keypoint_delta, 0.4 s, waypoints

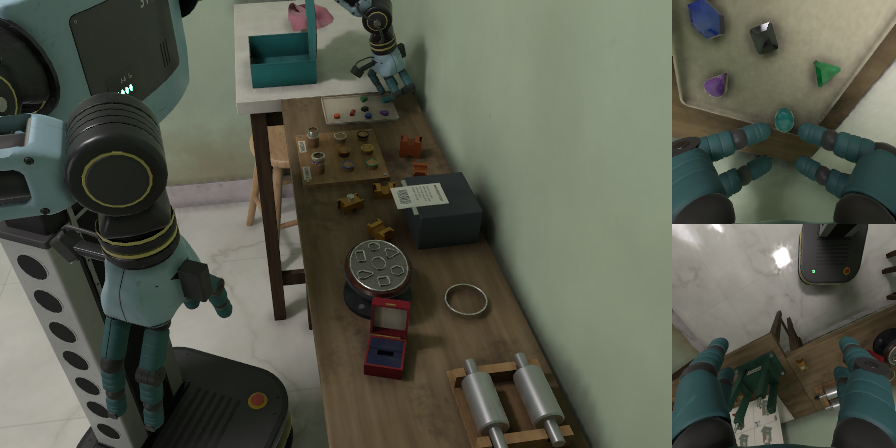R -159 453 359, 0 100 0, 32 0 95, 112, tips 19 -66 131, 19 66 131, -19 66 131, -19 -66 131. L 130 705 1325, 21 97 12, -46 0 89, 23, tips 19 19 109, 19 -19 109, -19 -19 109, -19 19 109. Base. Camera 717, -1 64 77, 100 1 0

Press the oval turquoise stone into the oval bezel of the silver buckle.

R500500500500500500500500500 L500506500503499495498499505t500495500i500505500m500505500r500495500 B500500500
